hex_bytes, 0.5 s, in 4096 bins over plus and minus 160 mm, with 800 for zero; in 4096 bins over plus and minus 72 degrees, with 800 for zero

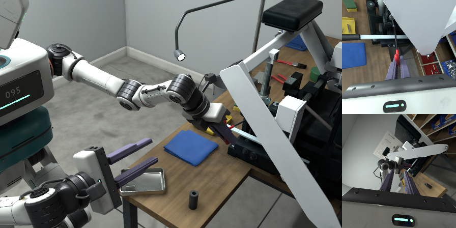R -32 548 637, 69 7 73, 31 88 -37, 36. L 203 683 862, 62 77 17, 66 -39 -64, 10. Camera 1632, 2 57 82, 100 -4 0

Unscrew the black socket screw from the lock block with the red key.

800800801800800800B8C81C80C7F781D8367EEFF7
